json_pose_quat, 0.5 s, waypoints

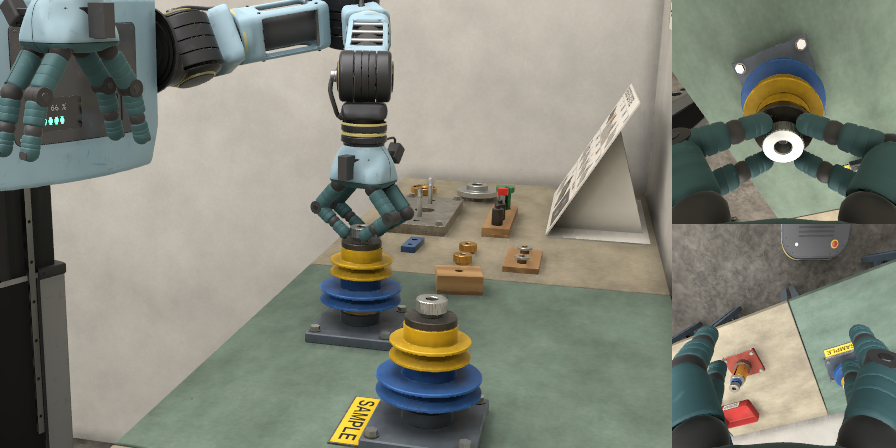R 355 -207 1172, 0 0 -100, 0 100 0, 112, tips 19 -66 131, 19 66 131, -19 66 131, -19 -66 131. L 388 237 983, 0 0 -100, 100 -1 0, 16, tips 19 16 108, 19 -16 108, -19 -16 108, -19 16 109. Base. Camera 1060 -793 1302, -55 80 -23, 82 57 1
{"right": {"position": [0.355, -0.207, 1.172], "rotation": [0.001, 0.000, -1.000, -0.001], "gripper": 0.112, "thumb": [0.019, -0.066, 0.131], "index": [0.019, 0.066, 0.131], "middle": [-0.019, 0.066, 0.131], "ring": [-0.019, -0.066, 0.131]}, "left": {"position": [0.388, 0.237, 0.983], "rotation": [0.003, 0.710, 0.704, 0.000], "gripper": 0.016, "thumb": [0.019, 0.016, 0.108], "index": [0.019, -0.016, 0.108], "middle": [-0.019, -0.016, 0.108], "ring": [-0.019, 0.016, 0.109]}, "base": [0.000, 0.000, 0.000]}

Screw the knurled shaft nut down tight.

{"right": {"position": [0.355, -0.206, 1.172]}, "left": {"rotation": [0.002, 0.115, 0.993, 0.002], "gripper": 0.017, "index": [0.019, -0.017, 0.109], "middle": [-0.019, -0.016, 0.109]}}
